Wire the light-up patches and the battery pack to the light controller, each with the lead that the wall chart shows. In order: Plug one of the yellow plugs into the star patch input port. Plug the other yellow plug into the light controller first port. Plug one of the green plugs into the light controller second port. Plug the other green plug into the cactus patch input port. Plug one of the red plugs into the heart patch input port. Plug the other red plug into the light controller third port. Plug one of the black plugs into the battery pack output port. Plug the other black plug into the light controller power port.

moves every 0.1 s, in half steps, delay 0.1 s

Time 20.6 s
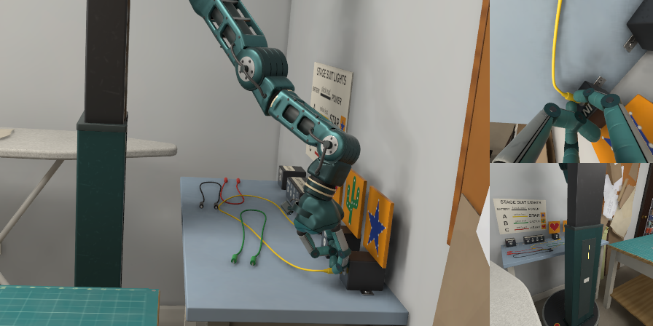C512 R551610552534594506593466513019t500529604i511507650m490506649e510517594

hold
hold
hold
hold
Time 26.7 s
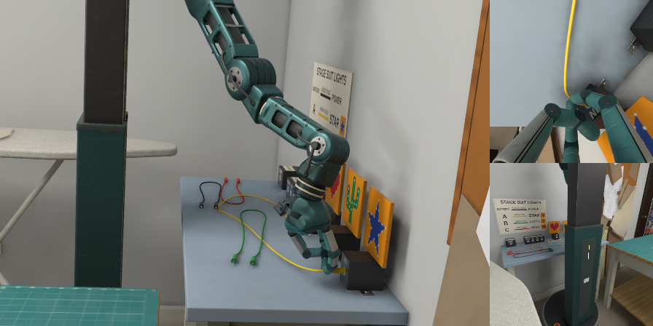C512 R547610552535593504593464510013t500529604i507504648m493504649e505523598

hold
hold
hold
hold
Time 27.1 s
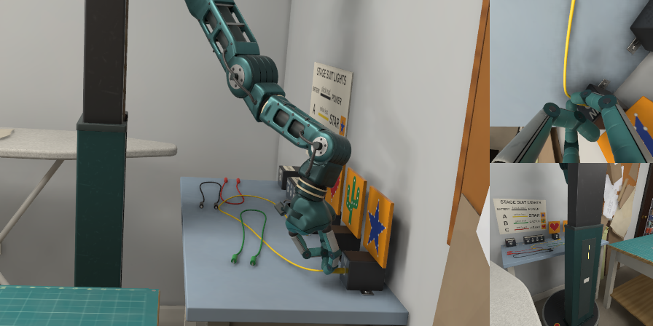C512 R547610552535594504593465509013t500528604i507504648m493504649e506522597

R522496502
R514496501
R506496499
R500496500
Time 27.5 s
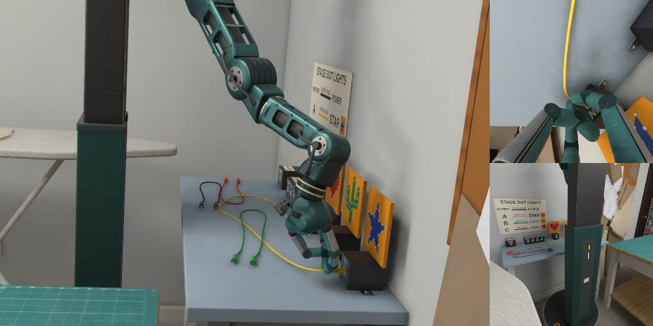C512 R547610552536593504593464510013t500528604i507504648m493504649e505523598

R498498500
R494498499
hold
Rt500501501
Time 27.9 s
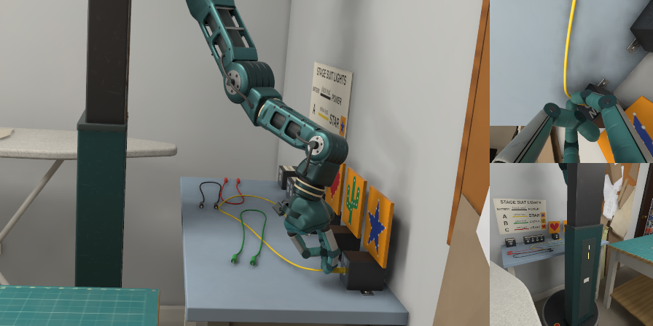C512 R547610552537593504592463511013t500528604i507504649m493504649e503525599

R496500499
Rt500501502
hold
hold
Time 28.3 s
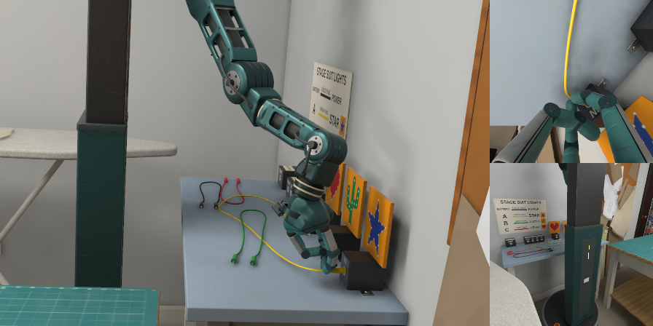C512 R547610552537593504592463510014t500529605i507504649m493504649e503525599

Rt500499498i503502499m497502499
R496498501i508504499m492504499
hold
R500500500i510506501m490506501
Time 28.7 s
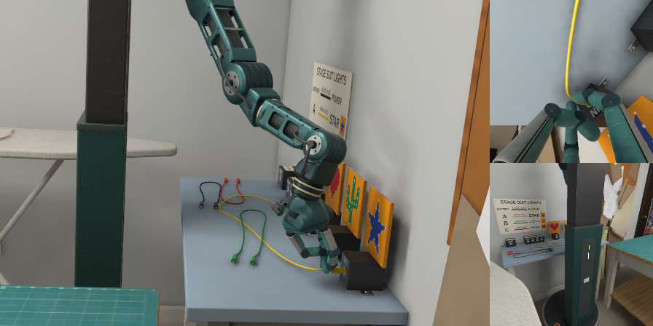C512 R546610552537593504592463510019t500529604i511506647m489506648e503526599

Ri506504504m493504504
Rt500501501i503502504m497502504
Ri500500503
Rt500501502
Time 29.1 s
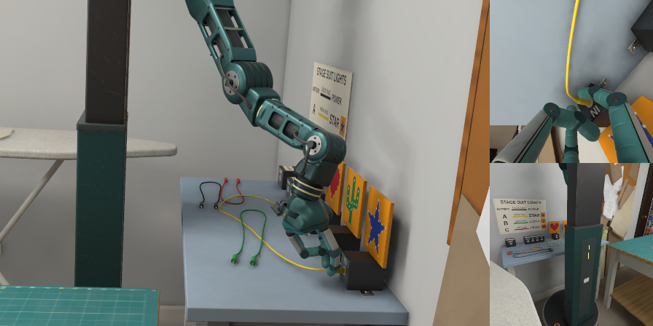C512 R546610552537593504592463510031t500529605i519511651m481511651e503525599

Rm501499501
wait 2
Ri499500501
hold
R500492502e500494502
R500482502e500484500
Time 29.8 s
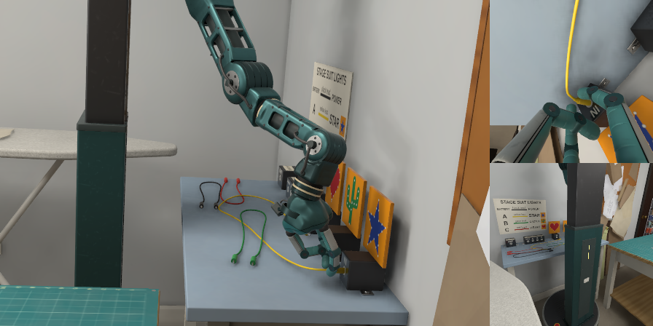C512 R546610552537593504592463510030t500530606i518510653m483510653e503525599

R500480500e500480500
Re500488498
hold
hold
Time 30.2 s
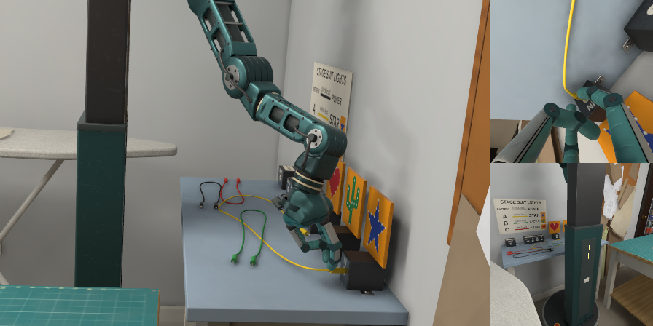C512 R546607552537593504592463510030t500530606i517510653m483510653e503522599

hold
hold
R495490503499500504500
R492480509
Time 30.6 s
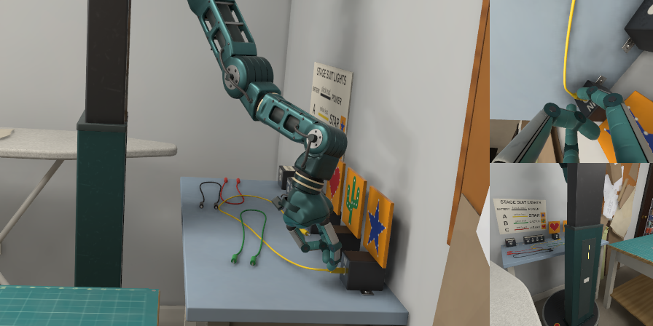C512 R546607552537593504592463510030t500530606i517510653m483510653e503522599

R490478533
R489482559
R489488590501500494500
R492494610502500488500
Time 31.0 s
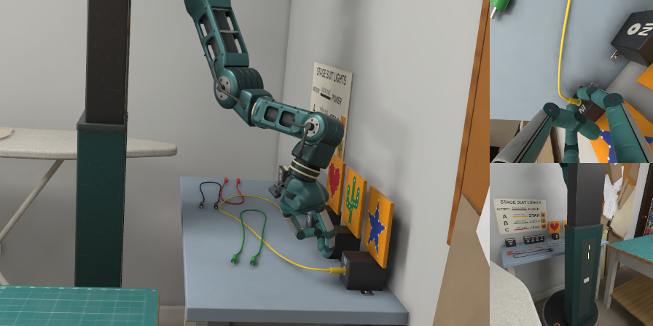C512 R544602560536593503593464510030t500530606i517510653m483510653e498529607

R493500625503500484500
R494502629503500484500
R492504631503498484500
R492504631503498482500
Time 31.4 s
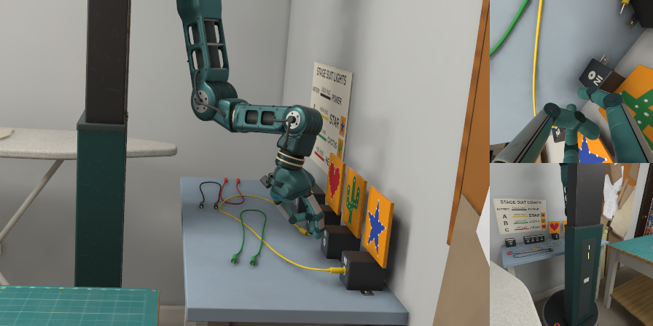C512 R543602587545589504589455510030t500530606i517510653m483510653e485540627

R492502631503500482500
R492502629503500482500
R493502623503500484500
R495502617503500484500
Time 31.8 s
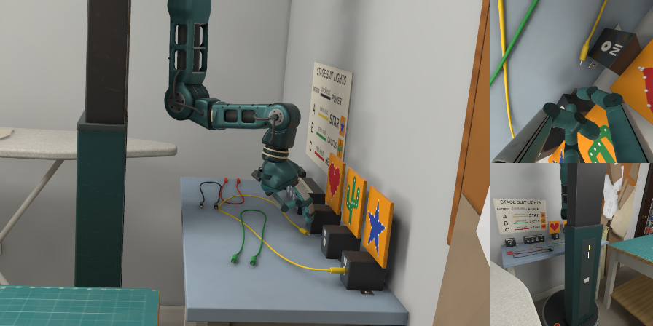C512 R541602615556583505582444509030t500530606i517510653m483510653e467543643

R495504603503498486500
R496508589502498488500
R497514569504500491500
R499520551503500493500
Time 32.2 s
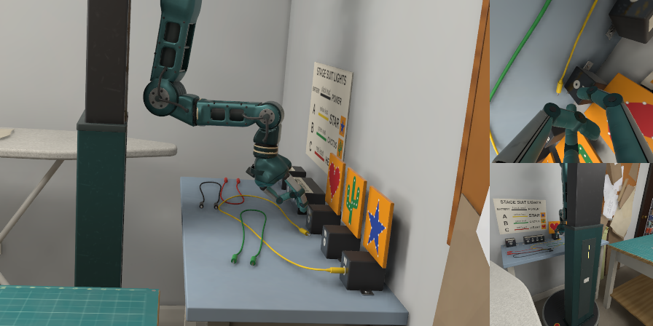C512 R540603636563578506577437509030t500530606i517510653m483510653e453542646

R498522530
R501518516
R501512506500498498500
hold
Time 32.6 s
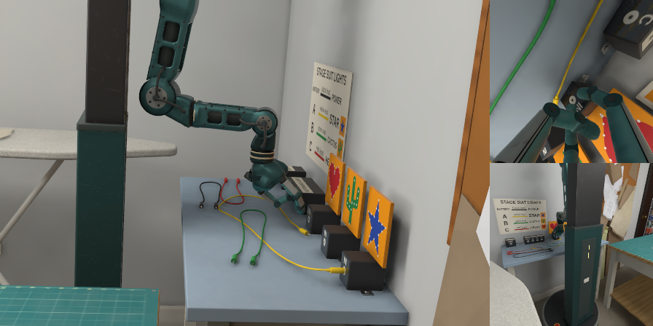C512 R540607642565576507575435508030t500530606i517510653m483510653e451541644

hold
hold
hold
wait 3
R502506500
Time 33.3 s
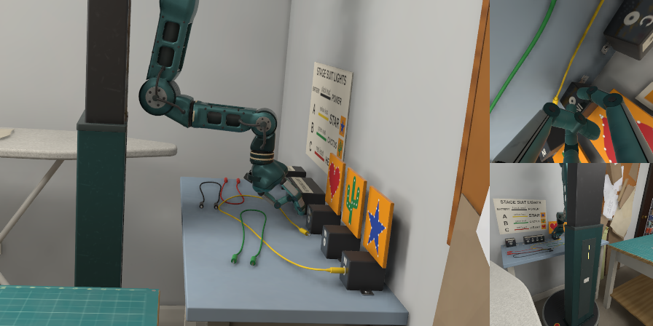C512 R540607641565575507575434509030t500530606i517510653m483510653e450541644

R504512501
R508522501
R510530500
R508532499
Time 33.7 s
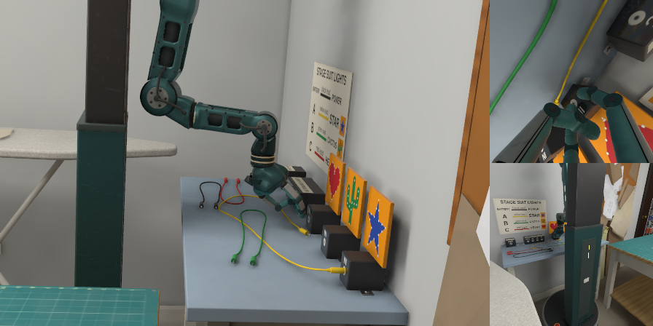C512 R540610642565575507575434509030t500530606i517510653m483510653e452541644

R504528501
R500518500
R500510500
R496504499501502504500
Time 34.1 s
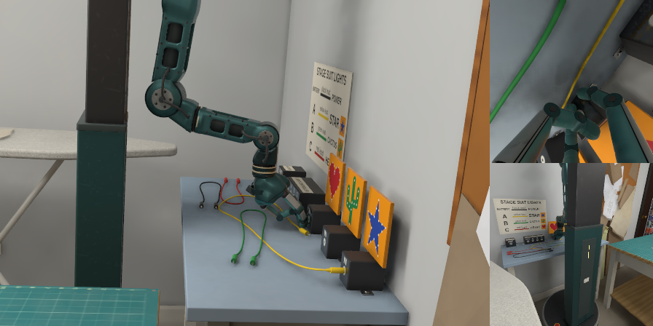C512 R542616642565575507575434509030t500530606i517510653m483510653e454542643

R490500498501502506500
R482498497498500510500
R474498497497500516500
R468498498498500520500
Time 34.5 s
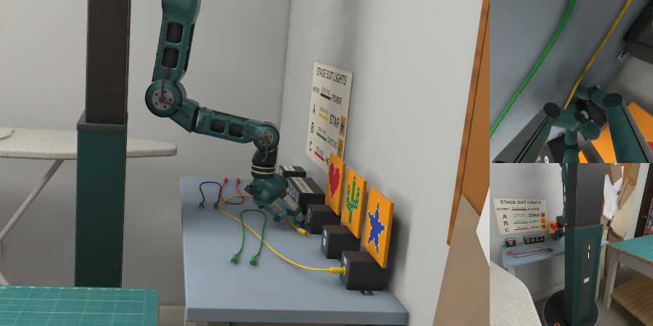C512 R539616641562578507578438508030t500530606i517510653m483510653e454542643

R468496496498500522500
R472496497498500520500
R478498498499500514500
R484500499498500510500
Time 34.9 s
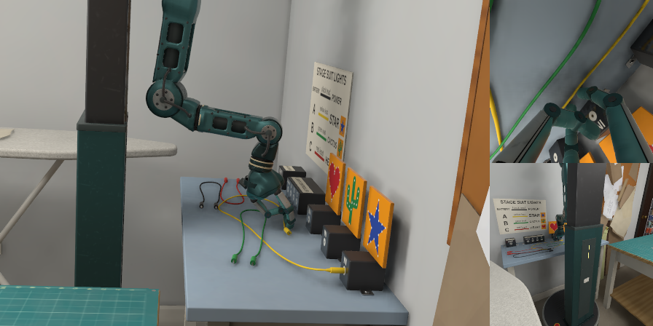C512 R532616641550587505586450509030t500530606i517510653m483510653e455542643

R490498498499500508500
R496490499
R502482500500502500500
R502476498500512500500
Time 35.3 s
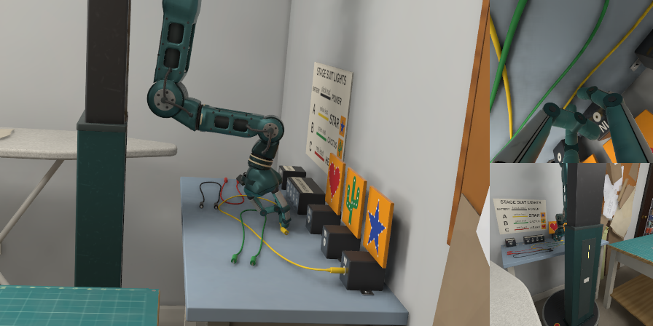C512 R530615640545589505589455510030t500530606i517510653m483510653e455542643

R505472495500526502500
R503478493501538504500
R506486491501548504500
R506492489501556504500
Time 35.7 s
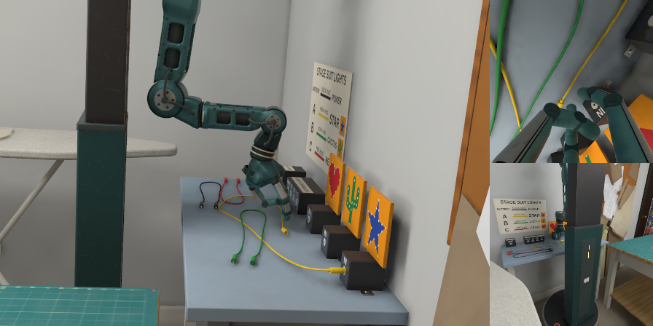C512 R531610639544590497590456494030t500530606i517510653m483510653e456542643

R506492487501560504500
R505494487503560505500
R505494487503560505500
R506494487503558505500
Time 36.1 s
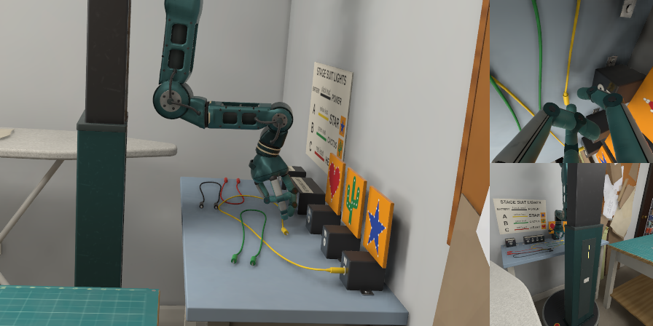C512 R532608636536591481580459456030t500530606i517510653m483510653e459542643

R506496487503552505500
R505496487504546503500
R504496489502540500500
R503496493502532500500
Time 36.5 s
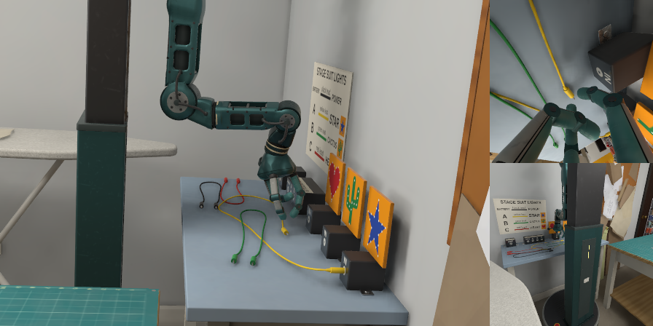C512 R532607633523593471558463428030t500530606i517510653m483510653e464543643

R503498494502524500500
R503498494502516500500
R503498496502510500500
hold
